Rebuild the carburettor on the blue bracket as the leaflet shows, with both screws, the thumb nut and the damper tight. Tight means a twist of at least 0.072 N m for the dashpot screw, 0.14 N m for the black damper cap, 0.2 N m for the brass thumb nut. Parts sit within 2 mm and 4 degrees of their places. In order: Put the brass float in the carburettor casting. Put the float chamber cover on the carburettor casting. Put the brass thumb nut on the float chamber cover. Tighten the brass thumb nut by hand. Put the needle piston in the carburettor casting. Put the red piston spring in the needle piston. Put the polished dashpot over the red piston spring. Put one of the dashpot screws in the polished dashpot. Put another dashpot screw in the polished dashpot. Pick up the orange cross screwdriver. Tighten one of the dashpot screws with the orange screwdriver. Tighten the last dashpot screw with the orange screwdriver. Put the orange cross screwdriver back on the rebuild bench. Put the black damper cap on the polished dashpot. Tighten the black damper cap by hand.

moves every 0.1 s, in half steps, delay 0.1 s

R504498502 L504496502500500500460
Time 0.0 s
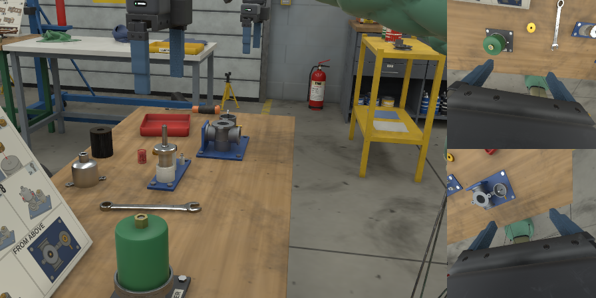C521 R518549586500600500528500596110e612509669 L477537417500600500528500596110e565501328

R501500507 L501504503500500500460
R497504519 L497518505500498500460
R491512538 L490544511500498500470
R487522561 L482572518500496500500
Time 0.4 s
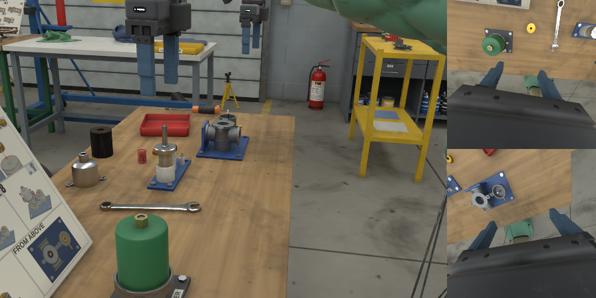C521 R516550590500600500528500596110e614511670 L475541418500600500527500596063e564502329

R481530580 L475594523500494500500e466510523
R475536595 L471610526499494502500e461510527
R473542601 L469616525499492502500e458512530
R475546602 L469618525500492500500e454516532
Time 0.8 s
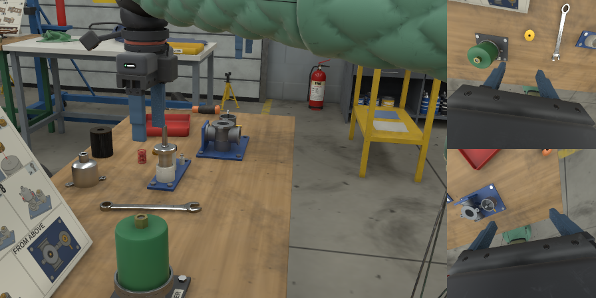C521 R511558608501600500528500596110e619516673 L469564423500600500522500597063e558505332

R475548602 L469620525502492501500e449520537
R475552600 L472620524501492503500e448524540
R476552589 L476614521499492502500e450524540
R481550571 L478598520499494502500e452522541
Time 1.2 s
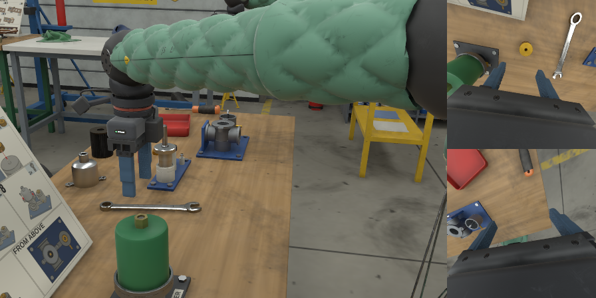C521 R505570629501600500528500596110e623522676 L463590428500600499517500599063e549509338

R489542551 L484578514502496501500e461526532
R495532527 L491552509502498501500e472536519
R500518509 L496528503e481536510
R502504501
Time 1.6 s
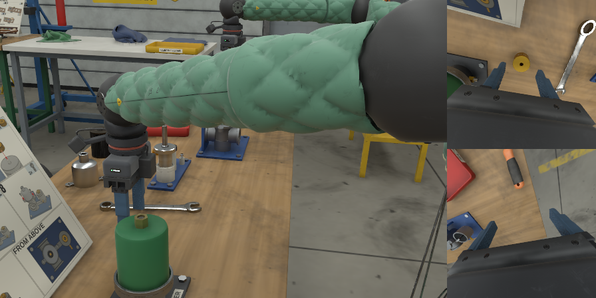C521 R503577636500600500528500596110e624525676 L460603430500600500515500599063e545515341

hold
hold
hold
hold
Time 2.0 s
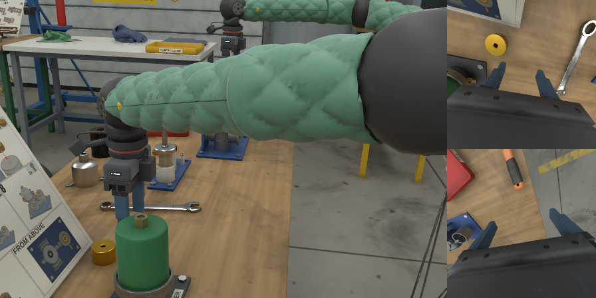C521 R503577636500600500528500596110e624525676 L460603430500600500515500599063e545516341

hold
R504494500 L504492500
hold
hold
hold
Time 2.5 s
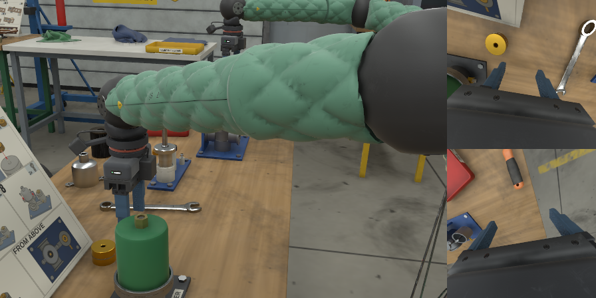C521 R504577636500600500528500596110e624524677 L460602430500600500515500599063e545516341

L501498498500498500500
L493498487500494500500
L483498476500488500500
L469502455500478500500
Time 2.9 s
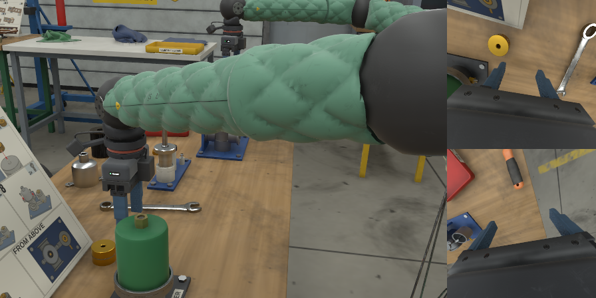C521 R503577636500600500528500596110e624525677 L459602428500600500512500599063e546516340

L460508443500468500500e492506507
L464516448500468500500
L475522462499476502500
R502498501 L490524481
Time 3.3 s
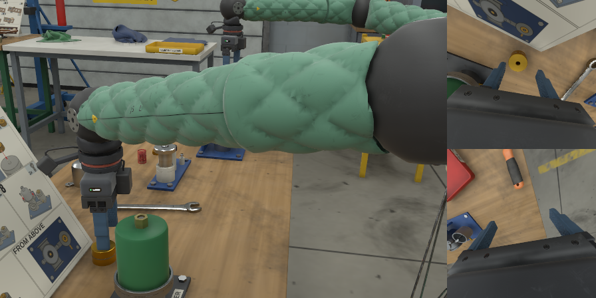C521 R503577636500600500528500596110e624524677 L451606417500600500490500599063e546518340

L498522495
L502510501
hold
hold
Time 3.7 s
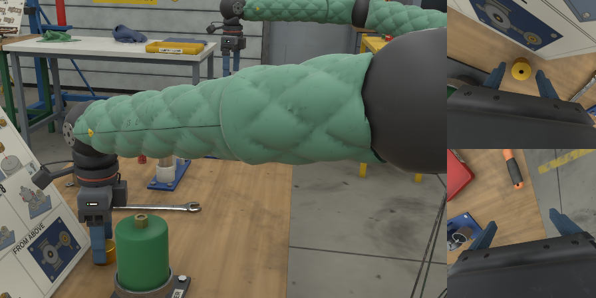C521 R503577636500600500528500596110e624524677 L450609417500600500489500599063e546519340

hold
L502496501500498500460
L502496501500498500460
L502496501500500500460
L503496499500500500460
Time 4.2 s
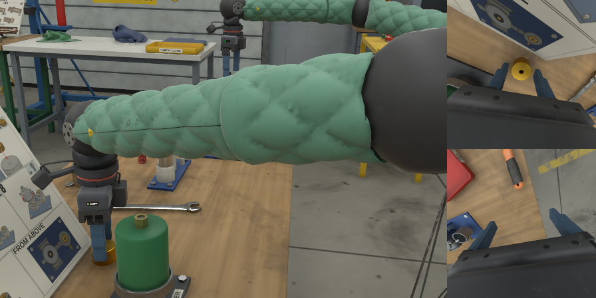C521 R503577636500600500528500596110e624524677 L450609417500600500488500599042e546519340

L503496499500500500490
L504496502500500500490
L504496502500500500490
hold
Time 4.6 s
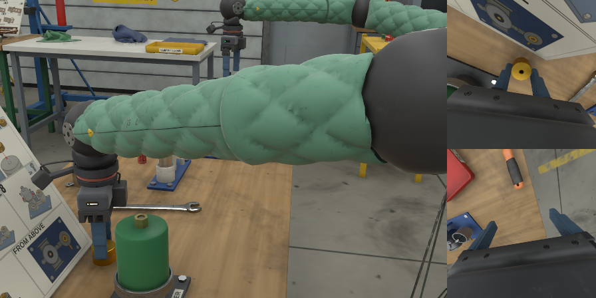C521 R503577636500600500528500596110e624524677 L450609417500600500488500599039e546519340

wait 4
L502484501
L503468506500502500500
L511452526500504500500e486480518
L521440551500508500500e480474526
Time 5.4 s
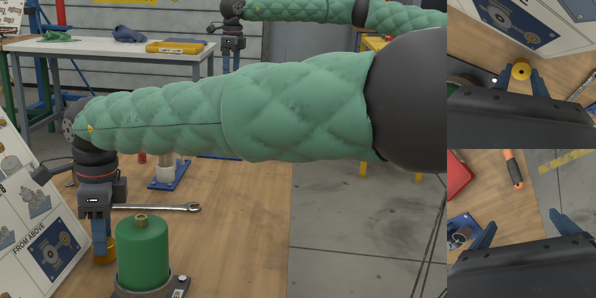C521 R503577636500600500528500596110e624524677 L450606417500600500489500599039e546518340

L529438583500510500500e473470535
L535444606500514500500e462472548
L540450618500516500500e454472559
L542456619500516500500e452476563
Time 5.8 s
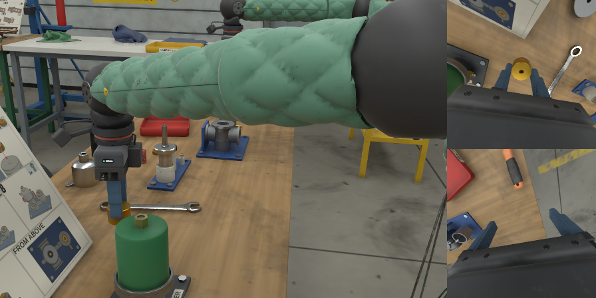C521 R503577636500600500528500596110e624525677 L456594436500600500497500600039e541511347

L543462617500516500500e453476566
L544466620500518500500e452474572
L543468621500518500500e450474580
L541472620500520500500e449482582
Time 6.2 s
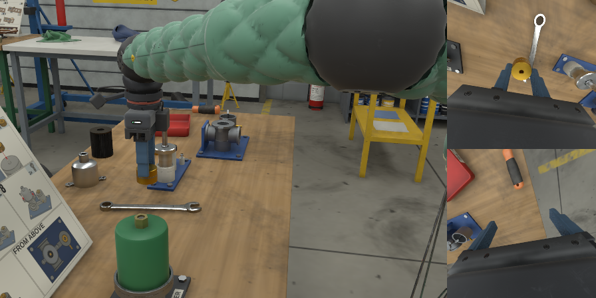C521 R503577636500600500528500596110e624525677 L465587461500600499510501600039e533505359

L541474620501520498500e451480587
L542476619503520499500e453480591
L542478619502520501500e455486592
L542480619500520500500e456486599
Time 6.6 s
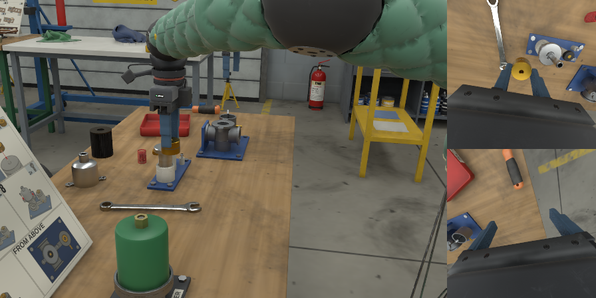C521 R503577636500600500528500596110e624525677 L473582486500600500524500597039e525500376

L544482620500520500500e457490604
L542482619500520500500e461492606
L542482619502520501500e464496610
L543484621502520501500e468494614
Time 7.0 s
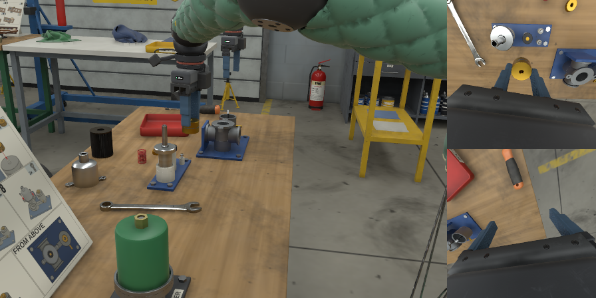C521 R503577636500600500528500596110e624524677 L482579512500600499538501593039e517496396

L543488621502520501500e471500618
L542490619500518500500e474506620
L543492621500516500500e478508621
L543494621503516499500e483510624
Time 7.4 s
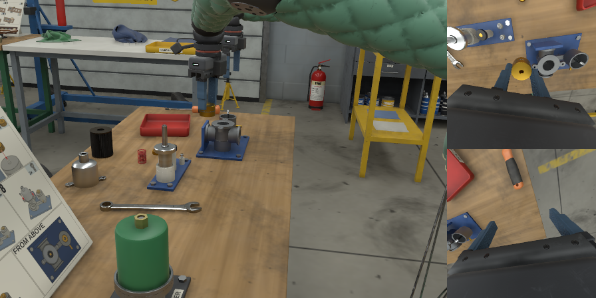C521 R503577636500600500528500596110e624524677 L491577538500600499550501586039e513494419

L542498619503516499500e489514622
L541506611502514501500e492520620
L536512595502510501500e495524605
L528518573502508501500
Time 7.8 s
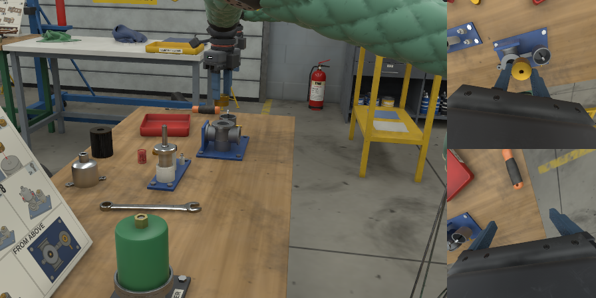C521 R503577636500600500528500596110e624524676 L499578563500600500559500581039e512495442

L514522539
L508522515500502500500
L504512502500502500500
hold
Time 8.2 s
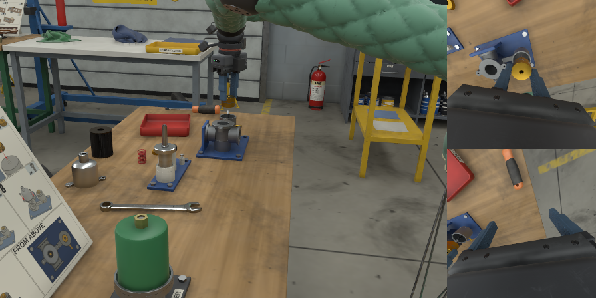C521 R503577636500600500528500596110e624524676 L502583571500600499562500579039e511498448

hold
hold
hold
L500498496
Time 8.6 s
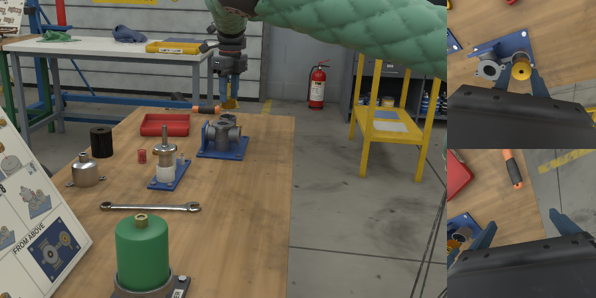C521 R504577636500600500528500596110e624524677 L502583571500600500562500578039e511498448

hold
L500498496
hold
L502496496
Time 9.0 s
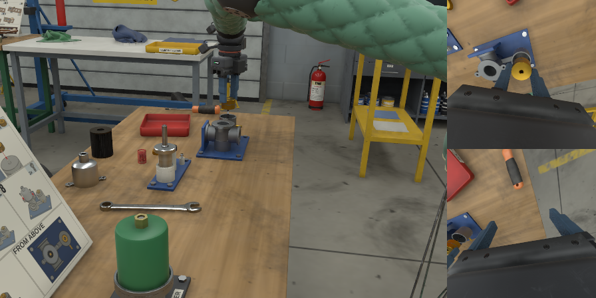C521 R503577636500600500528500596110e624524676 L502583571500600500562500578039e511498448

hold
L502498496
L500502496
L500504496
L501506498
L501508498
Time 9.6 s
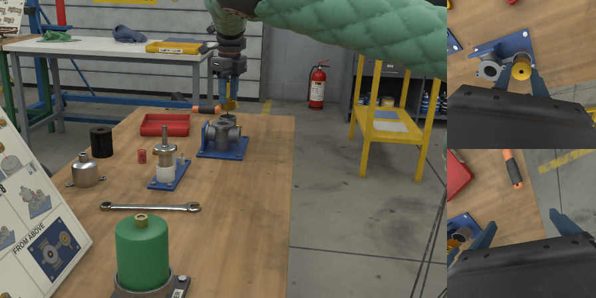C521 R503577636500600500528500596110e624524676 L501584571500600500562500578039e511499447

L501508498
L502508496
L502508496
L502508496
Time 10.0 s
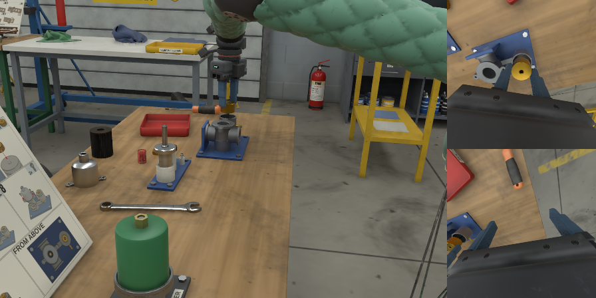C521 R503577636500600500528500596110e624524676 L502587571500600500562500578039e511500448

L501508498
L501508498
L502508496e499510515
L502508496
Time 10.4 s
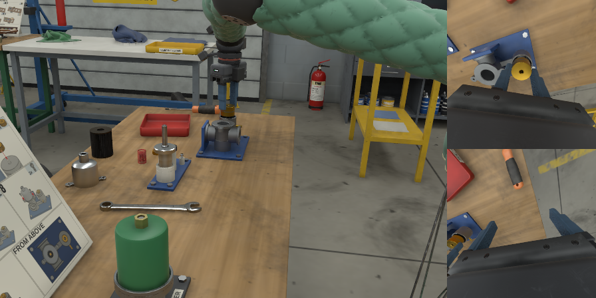C521 R503577636500600500528500596110e624524676 L501589571500600500562500578039e511501448

L502508496
L501508498
L501508498
L502508496
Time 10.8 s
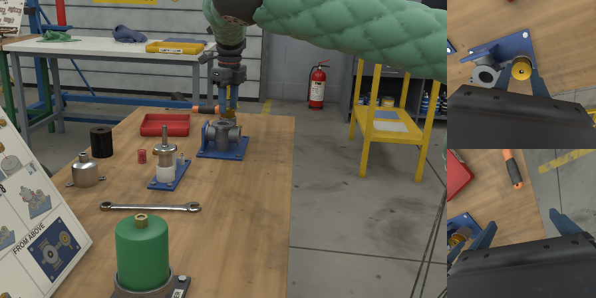C521 R503577636500600500528500596110e624524676 L501591571500600500562500578039e510502449

L502508496
L501508498
L501508498
L502508496
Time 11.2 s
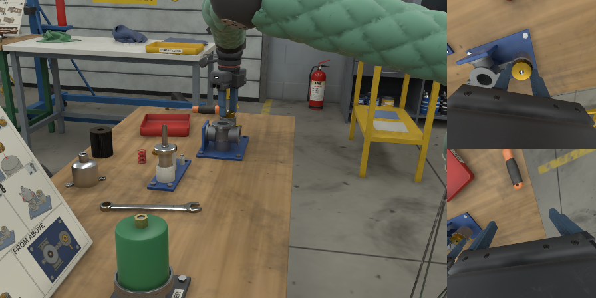C521 R503577636500600500528500596110e624524676 L501594571500600500562500578039e510504449

L502508496
L502506496
L502496496
hold
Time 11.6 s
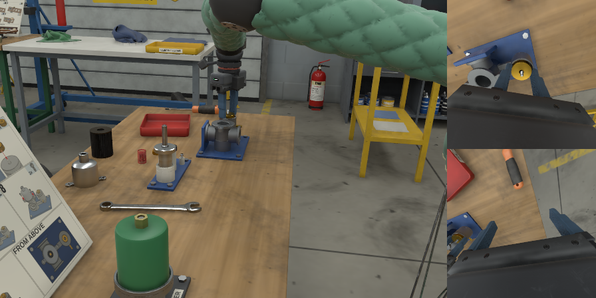C521 R504577636500600500528500596110e624524676 L502595571500600500562500579039e510504449

hold
hold
hold
hold
L501496498500500500534
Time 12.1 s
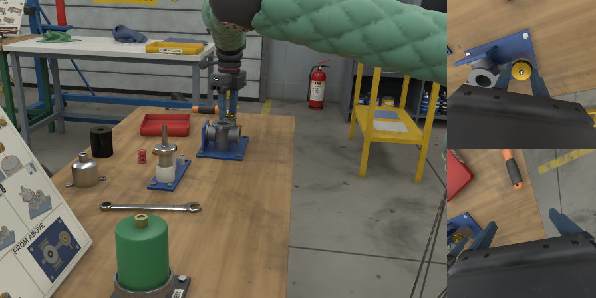C521 R503577636500600500528500596110e624524676 L502595571500600500562500578039e510504449

hold
hold
hold
hold
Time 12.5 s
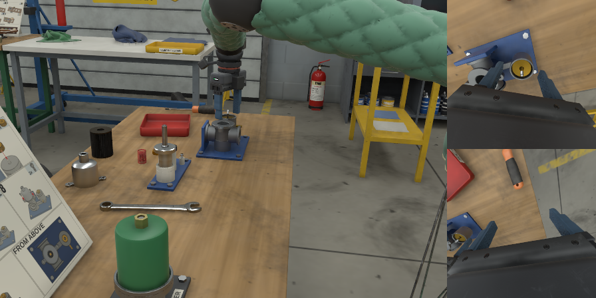C521 R503577636500600500528500596110e624524676 L501595571500600500562500578073e510504449

hold
L502490496
L502478496
L498464495
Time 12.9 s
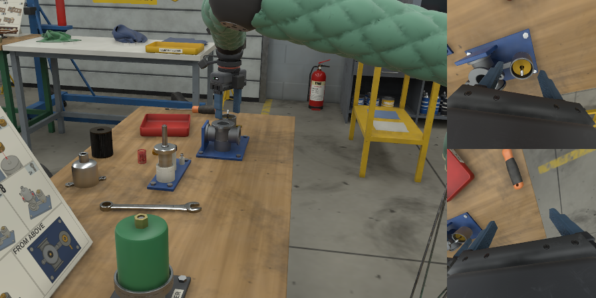C521 R503577636500600500528500596110e624524676 L501593570500600500562500578073e510503448

L493456487500498500500
L479456467500496500500e500490478
L461468440500494500500e498496456
L445480415500492500500e496504437
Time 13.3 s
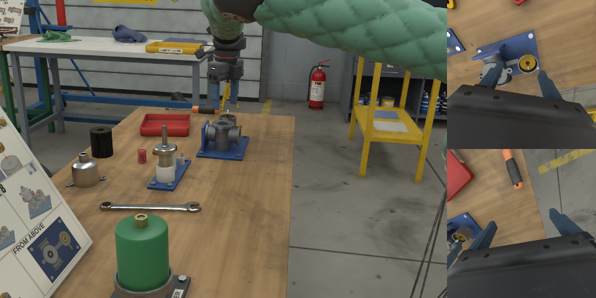C521 R503577636500600500528500596110e624524676 L497585564500600500560501580073e511499441

L433488398500490500500e497510424
L430494396502488501500e497514422
L427500393500488500500e499518423
L429504394500488500500e501520433
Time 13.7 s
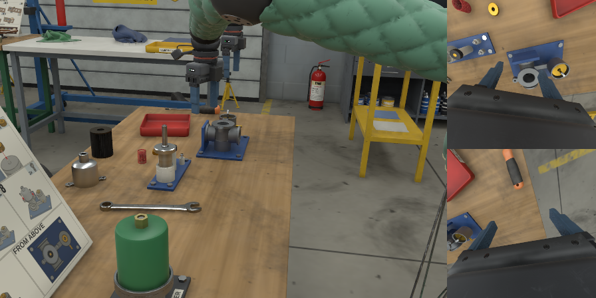C521 R503577636500600500528500596110e624524677 L482584543500600500553500585073e511500422

L428506395500486500500e503522434
L427508393500484500500e504524435
L431510394500486500500e505524442
L428512391500486500500e506526445
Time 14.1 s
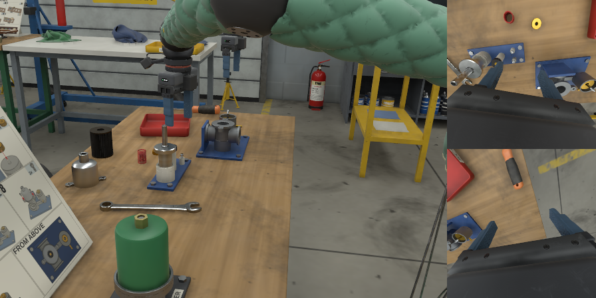C521 R503577636500600500528500596110e624524677 L467587521500600500544500590073e513502405

L429512394500484500500e506528449
L429514394499484502500e505530455
L430516396499486502500e505530460
L427516393500484500500e505530464
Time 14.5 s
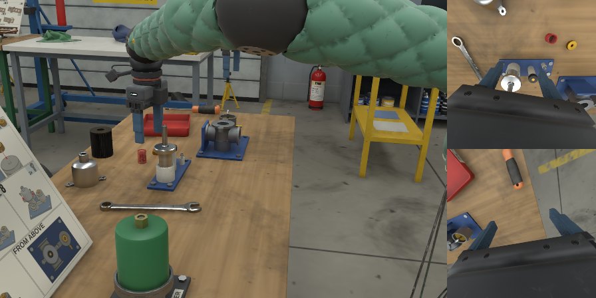C521 R503577636500600500528500596110e624524677 L451590499500600500534500594073e516506392

L427518393500484500500e504530471
L431520394499486502500e504528475
L432522397499488502500e500532482
L430524396500488500500e497536487
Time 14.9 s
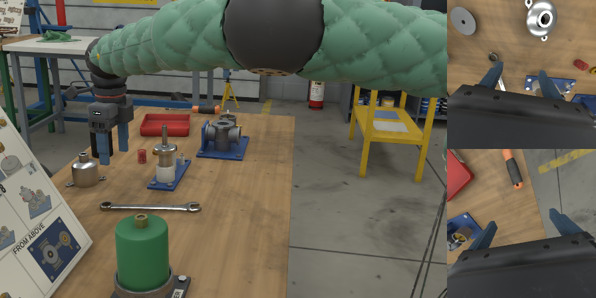C521 R503577636500600500528500596110e624525677 L436595477500600500524500597073e518511383

L430526396500488500500e497534492
L434528401499488502500e494534499
L440532411499490502500e490540506
L455530434e489536512
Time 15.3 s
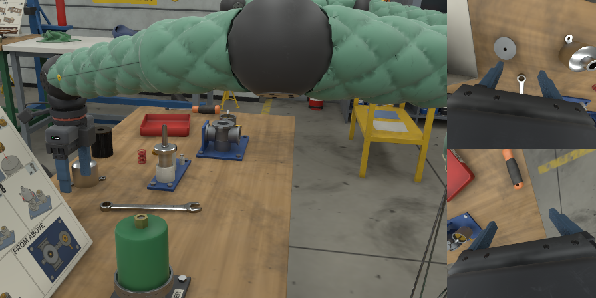C521 R503577636500600500528500596110e624525677 L423601459500600500517500599073e519515379

L473524457499496502500e490526515
L490516479
L497506492
L501498498500500500500
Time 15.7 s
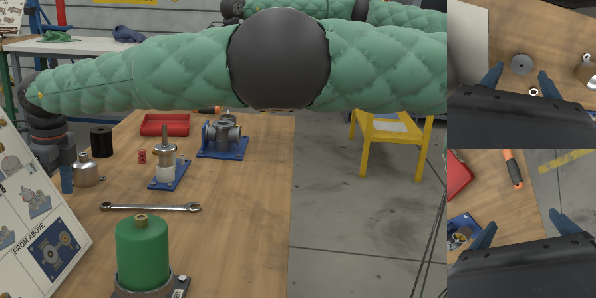C521 R503577636500600500528500596110e624524677 L418606450500600500514500599073e519519378

hold
hold
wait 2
L504496502
hold
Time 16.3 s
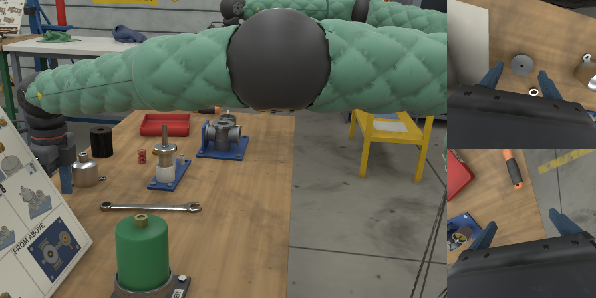C521 R503577636500600500528500596110e624524677 L418606451500600500514500599073e519519378

hold
hold
L501508498
L501518498
L502524501
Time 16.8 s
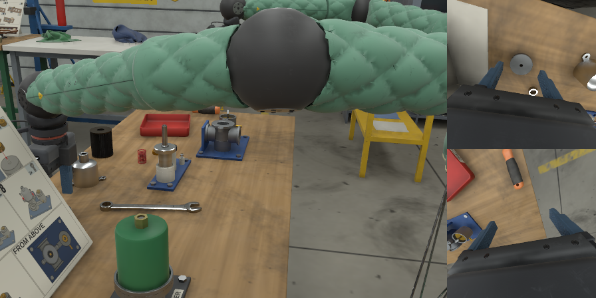C521 R503577636500600500528500596110e624524677 L418607451500600500514500599073e519520379

L502524501
L503520499
L501514498
L501506498
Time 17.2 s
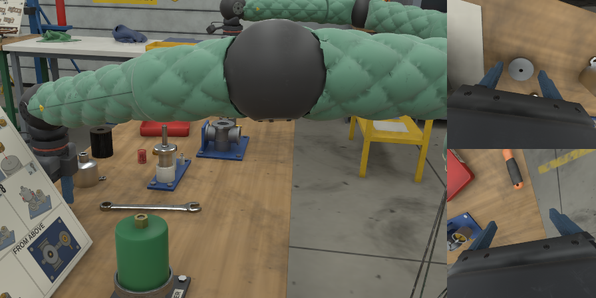C521 R503577636500600500528500596110e624524677 L418612451500600500514500599073e518523379

hold
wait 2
L503498499500500500460
L503498499500500500460
L503496499500500500460
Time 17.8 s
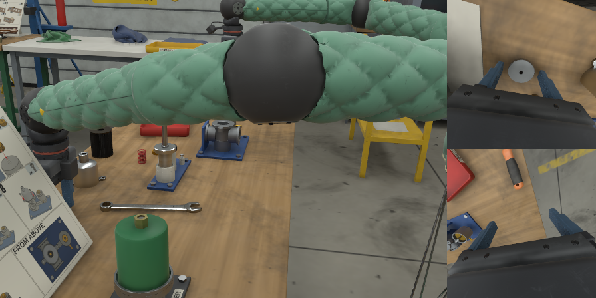C521 R503577636500600500528500596110e624524677 L418613451500600500514500599073e518523379

L502496501500500500460
L502496501500500500460
L503496499500500500490
L501496498500500500490
L501496498500500500490
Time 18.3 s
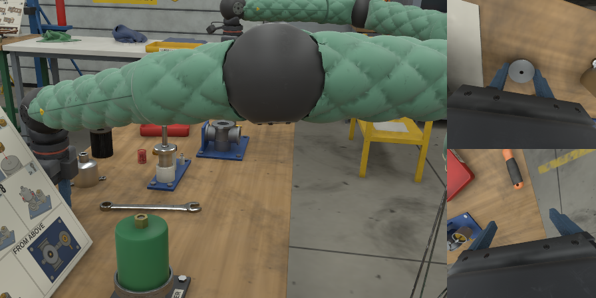C521 R503577636500600500528500596110e624524677 L418613451500600500514500599050e518523379

hold
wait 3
L503484499
L505470503e493494519
L517452520502502501500e496480516
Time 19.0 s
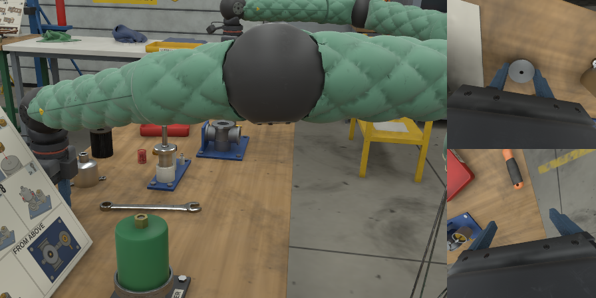C521 R503577636500600500528500596110e624524677 L418612451500600500514500599050e518523379

L531438541500506500500
L549436566500508500500
L563440587500510500500
L569450597500512500500e488478537
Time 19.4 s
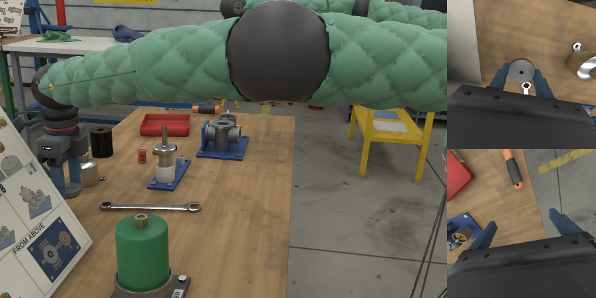C521 R504577636500600500528500596110e624525677 L425600461500600500518500598050e519515379

L572454600500512500500e485472546
L573462598500512500500e483478550
L574464601501514498500e482486552
L574466601501514498500e481486558
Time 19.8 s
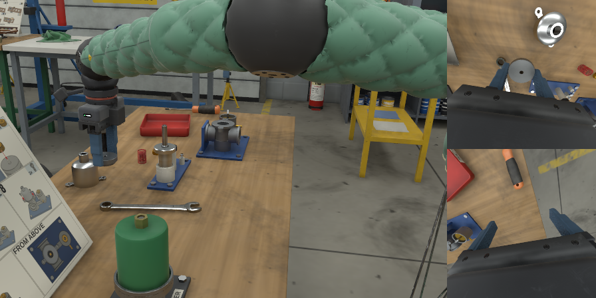C521 R503577636500600500528500596110e624524677 L440592483499600500527500596050e518508386

L573470598500514500500e480490561
L574472601500514500500e479492566
L574476601501514498500e480492569
L576478602501516498500e481490576
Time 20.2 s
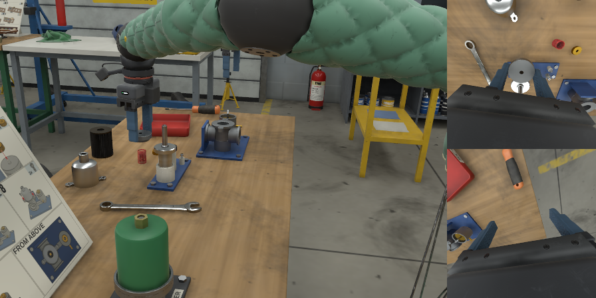C521 R503577636500600500528500596110e624524677 L453587501499600500536501593050e516504393

L574480601500516500500e482492578
L574480601500514500500e483494581
L576480602500514500500e484498584
L576482602503514499500e485498589
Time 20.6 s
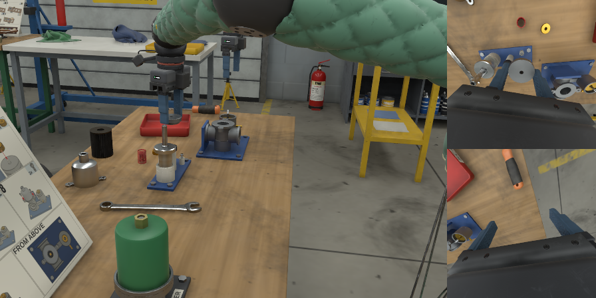C521 R503577636500600500528500596110e624524677 L470583526500600499547501588050e512500411

L576488602503514499500e487500595
L572490600500512500500e490502594
L576492602500512500500e491504604
L574498601500512500500e494508603
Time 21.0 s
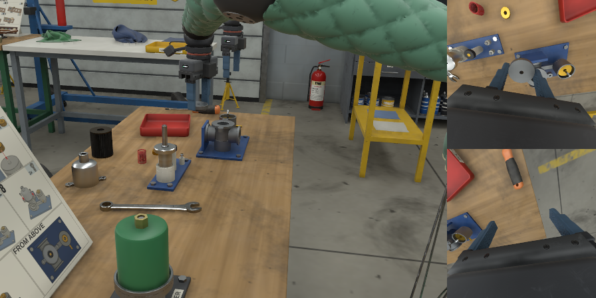C521 R503577636500600500528500596110e624524677 L486581548500600499555501583050e511497429

L572504596502510501500e496516599
L562512581502508501500e498520591
L546518560500506500500e499522572
L526522532e497526546
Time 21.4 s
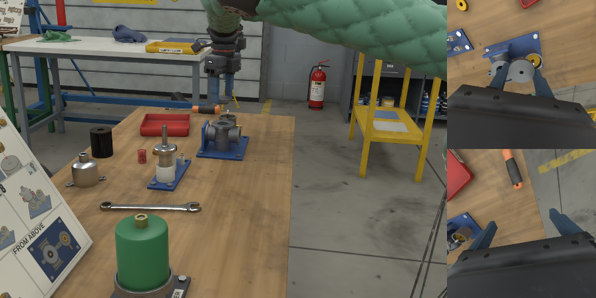C521 R503577636500600500528500596110e624524676 L499583568499600499561501579050e511498446

L512520511e495526527
L504510500e496520516
L503502499e497516514
Le498514512
